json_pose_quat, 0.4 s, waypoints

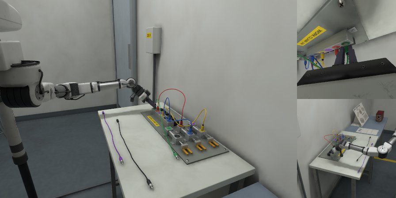R 882 269 917, 66 -29 -70, 38 92 -2, 12. Base. Camera 430 -699 1335, 37 87 -33, 92 -39 1
{"arm": {"position": [0.882, 0.269, 0.917], "rotation": [0.380, 0.176, 0.904, -0.084], "gripper": 0.012}, "base": [0.000, 0.000, 0.000]}

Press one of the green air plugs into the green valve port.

{"arm": {"position": [0.882, 0.269, 0.919], "rotation": [0.383, 0.176, 0.903, -0.085], "gripper": 0.000}}
